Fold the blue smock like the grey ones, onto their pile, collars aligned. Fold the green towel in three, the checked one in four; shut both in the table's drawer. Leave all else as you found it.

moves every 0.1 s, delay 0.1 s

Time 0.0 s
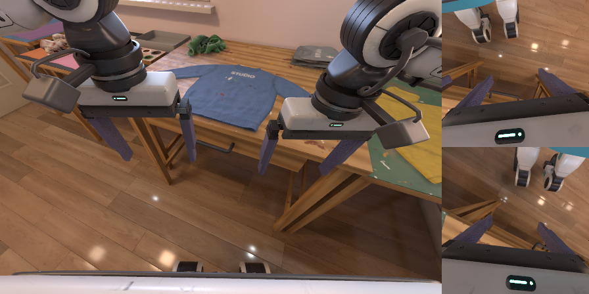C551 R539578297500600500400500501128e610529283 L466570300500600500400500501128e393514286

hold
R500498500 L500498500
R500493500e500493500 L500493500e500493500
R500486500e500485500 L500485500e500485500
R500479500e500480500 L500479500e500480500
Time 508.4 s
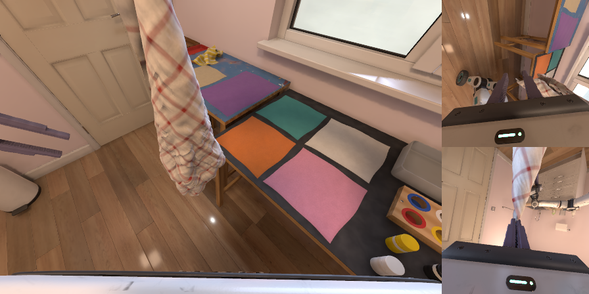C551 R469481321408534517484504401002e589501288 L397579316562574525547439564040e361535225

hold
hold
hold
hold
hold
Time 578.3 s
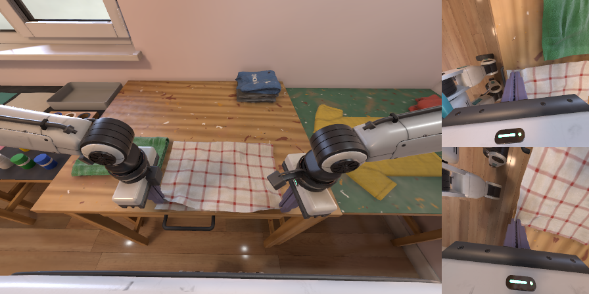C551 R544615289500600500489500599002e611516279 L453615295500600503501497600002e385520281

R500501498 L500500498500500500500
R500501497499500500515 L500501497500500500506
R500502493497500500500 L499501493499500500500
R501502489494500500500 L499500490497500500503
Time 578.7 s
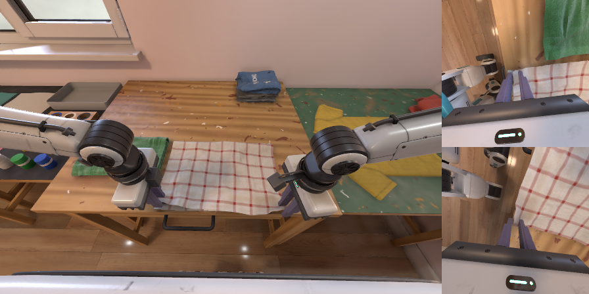C550 R544616288500600499489501599019e611516280 L453616294500600503501497600018e384520280

R501498487493499500500 L498498489496500500500
R501494488493498501503 L497494489495500500500
R502489492495497501500 L495489492495500500500
R503484496497496500500 L495485496495500500500
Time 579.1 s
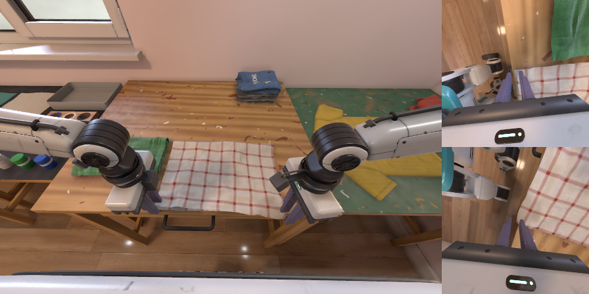C551 R544614282500599489487511598022e612517279 L452614289500600497501503600021e383520279

R503482500499493500500 L494484499
R503483504500491501503 L494483501499500501504
R503483507501490501500 L494483503
R503483508501490501500 L494483504
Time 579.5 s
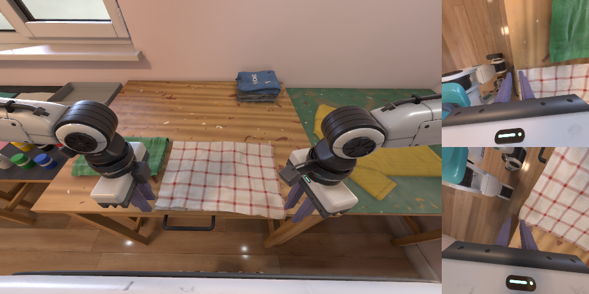C550 R545607283500599488476512596025e614514276 L450606289500600494501506600021e380518275

R503484508501490501500 L494484504
R502485508501491501500 L495485504
R502488505501493501500 L496488503500500500500
R501492504501495501500e501494496 L497492502
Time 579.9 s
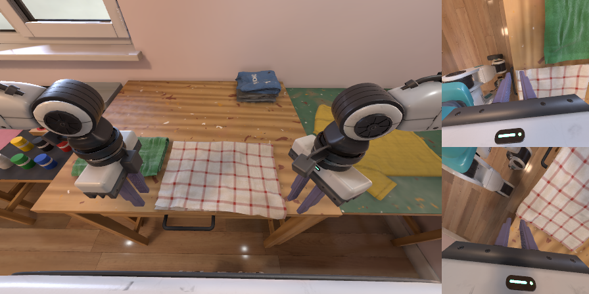C550 R546600286500599490462510592025e616512273 L447600290500600493501507600025e378516272

R501496502 L499496501
hold
L500500500
hold
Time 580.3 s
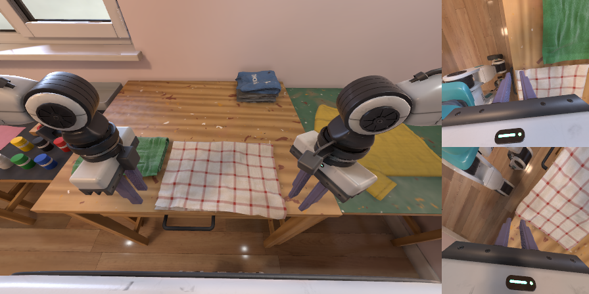C551 R547598287499599490459509591025e616511272 L447598291500600494501506600025e377515271

B498500501
B490500511
B476499528
R499499498 B462498545
L499499497 B454498554
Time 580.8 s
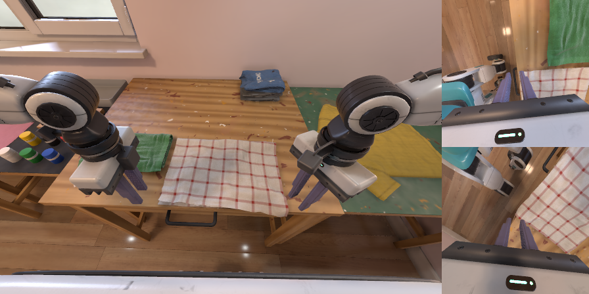C551 R547598287499599490459509591025e616511271 L447598290500600493501507600025e377515270

R499499499500499500500 B454498553
B463499543
R501501501500500500500 B478499526
hold
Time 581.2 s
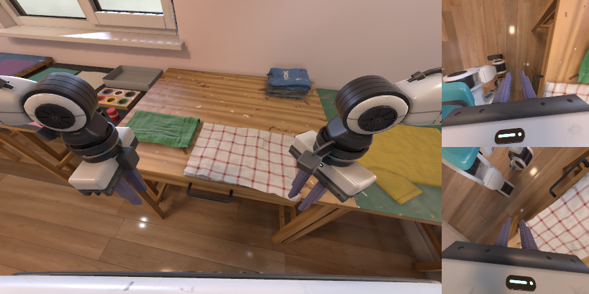C550 R547598287500599490458509590025e616511273 L447598291500600494501506600025e377515271

L501501503
hold
hold
hold
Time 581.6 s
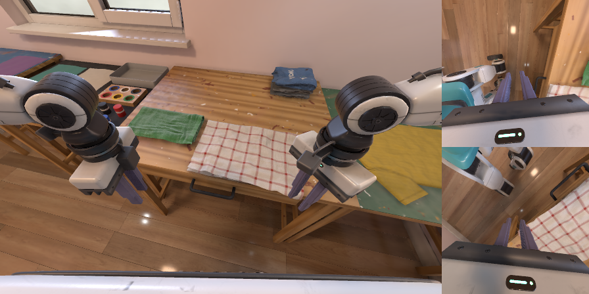C551 R547598287500599490459509591025e616511272 L447598291500600494501506600025e377515270

hold
hold
R502500502500498500500 L503502502501501500500
R503499504501495500500 L507504503502501500500
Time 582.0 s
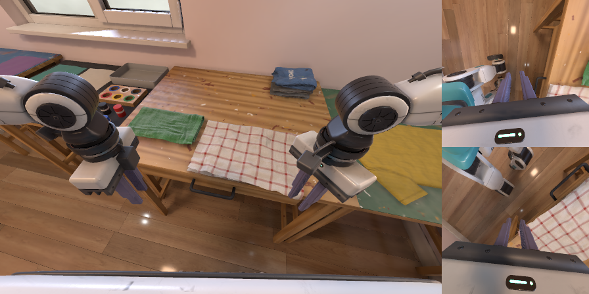C550 R547598287500599490458509590025e616511272 L447598291500600494502506600025e378515271

R505499506501492500500 L511506505503502500500
R507499508502490501500 L515508508504503499500
R509498510502487501500 L518510510504503499500
R511498511502485501503 L521512511505504499500
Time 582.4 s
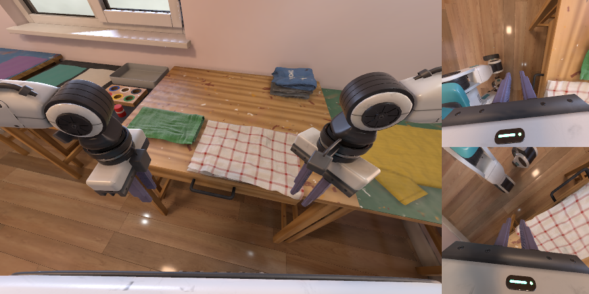C551 R549598290500600492447507584025e617512271 L452601294500600499505501600025e381515275

R512498513502483500500 L524513513506504499500
R513497513503482500500 L526514513507504499500
R512497513503482501500 L525514513507505499500e522500519
R512498513503482501500 L525514513507505498500
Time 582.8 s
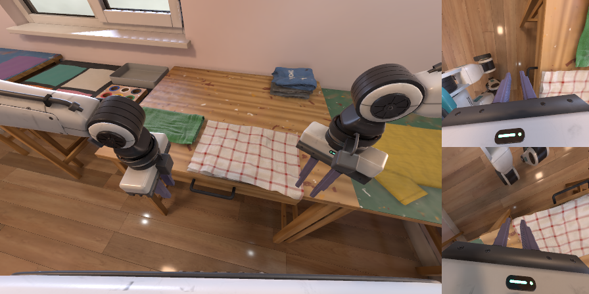C551 R555597296501600496427503568028e620513268 L463607299501600507511493599025e390516284

R511498514503482501500 L523514513507505498500
R510498514503482501500e503500494 L520515511506504499500
R507499513502482500500 L515517510504503499500
R504499513502482499500 L511518508503502499500
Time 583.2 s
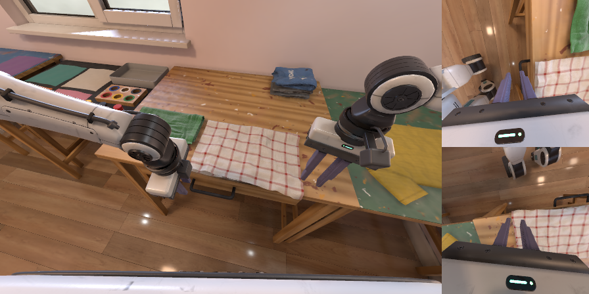C551 R559596302500600500411500545028e623515264 L472614304503599516517483597025e399518292

R501500513502482499500 L507519506
R500500513502482499500 L505520506501501500500
R500500512502483499500 L504520506501502500500
R500500511502484499500 L503518505
